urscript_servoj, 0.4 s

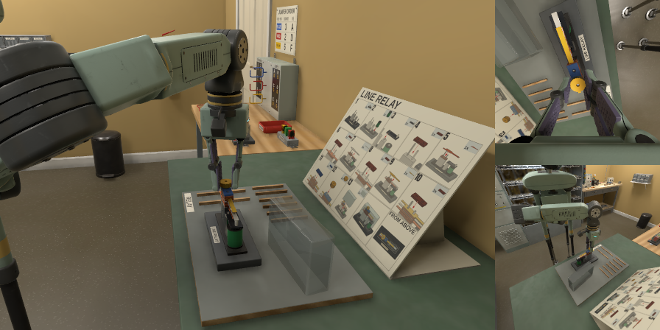R joints 43 114 -76 113 -62 92 166, 622 141 978, 1 1 -100, -100 4 -1, 22. Torso joints 618. Base. Camera 696 -510 1266, -5 93 -37, 100 5 1
servoj([0.7503, 1.9966, -1.3294, 1.9659, -1.0892, 1.6012, 2.8939])
rq_move(208)
set_torso([0.618])
set_base([0.000, 0.000, 0.0000])

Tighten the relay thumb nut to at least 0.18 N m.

servoj([0.7480, 1.9994, -1.3315, 1.9612, -1.0872, 1.6047, 2.9019])
rq_move(186)
